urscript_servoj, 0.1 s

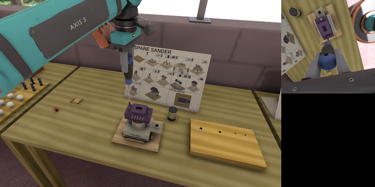R joints 8 -5 82 0 103 -99, 575 -75 1176, 0 0 -100, -100 -1 0, 31. Camera 138 -316 1434, 73 32 -60, 41 -91 1
servoj([0.1468, -0.0880, 1.4356, 0.0024, 1.7913, -1.7237])
rq_move(183)

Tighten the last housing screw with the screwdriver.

servoj([0.1397, -0.0949, 1.4617, 0.0024, 1.7735, -1.8738])
rq_move(205)
